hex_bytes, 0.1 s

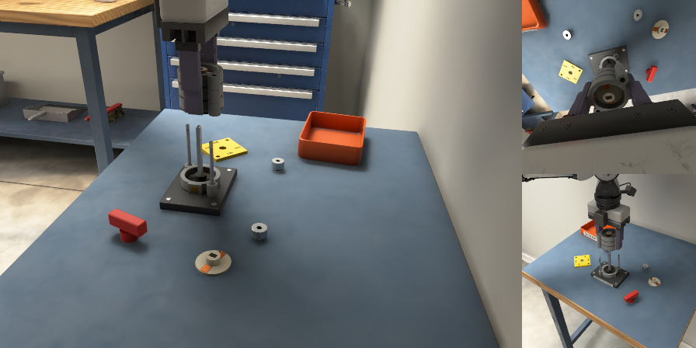R -68 180 513, 1 100 0, -16 0 -99, 58. Camera 322, 2 49 87, 100 -3 0

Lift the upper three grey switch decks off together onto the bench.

89D81284B800800800914
